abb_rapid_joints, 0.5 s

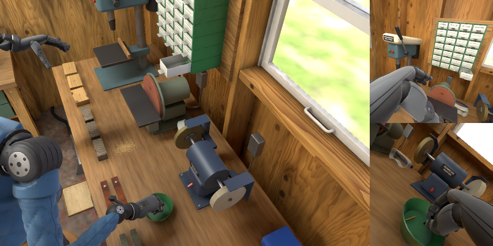R joints -36 13 9 103 134 31 -102, 260 -454 49, 26 -22 -94, 73 -59 34, 0, tips 17 42 123, 25 61 124, 6 52 124, -13 41 60. L joints 44 23 -24 114 51 -73 56, 519 56 514, 5 -75 -66, -98 8 -16, 96, tips 17 13 122, 29 -106 124, 6 -107 125, -18 -107 121. Torso joints 658. Camera -296 -744 1239, 65 21 -73, 33 -94 3
T_ROB_R: MoveAbsJ [-36.4,12.8,8.9,102.7,134.5,31.3,-102.2], vmax, fine, tool0;
T_ROB_R: g_MoveTo 0.0;
T_ROB_R: Set_thumb [16.5,41.7,122.8];
T_ROB_R: Set_index [24.8,60.8,124.3];
T_ROB_R: Set_middle [5.6,52.1,124.5];
T_ROB_R: Set_ring [-13.3,41.2,59.6];
T_ROB_L: MoveAbsJ [43.7,22.6,-23.8,114.0,51.0,-73.3,56.0], vmax, fine, tool0;
T_ROB_L: g_MoveTo 96.0;
T_ROB_L: Set_thumb [16.8,12.6,122.0];
T_ROB_L: Set_index [29.1,-105.9,123.5];
T_ROB_L: Set_middle [5.6,-106.9,124.6];
T_ROB_L: Set_ring [-18.0,-107.0,121.0];
Set_torso [657.9];

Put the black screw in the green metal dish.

T_ROB_R: MoveAbsJ [-35.4,12.0,9.2,100.3,132.6,29.7,-100.9], vmax, fine, tool0;
T_ROB_R: Set_thumb [16.8,44.6,121.9];
T_ROB_R: Set_index [24.8,58.3,123.1];
T_ROB_R: Set_middle [5.6,51.6,124.3];
T_ROB_R: Set_ring [-13.3,41.3,59.5];
T_ROB_L: MoveAbsJ [43.8,22.6,-23.7,114.0,51.0,-73.5,56.1], vmax, fine, tool0;
Set_torso [656.8];
